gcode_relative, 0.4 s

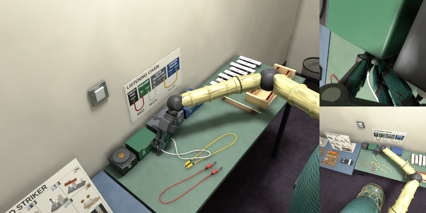R 816 74 40, 1 62 -78, -1 -78 -62, 12. Camera 143 692 1133, 53 -52 -67, -75 -66 -9

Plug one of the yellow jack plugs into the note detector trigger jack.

G91 G1 X-0.4 Y-0.6 Z0.4 A0.1 B0.1 C0.2 S35.6
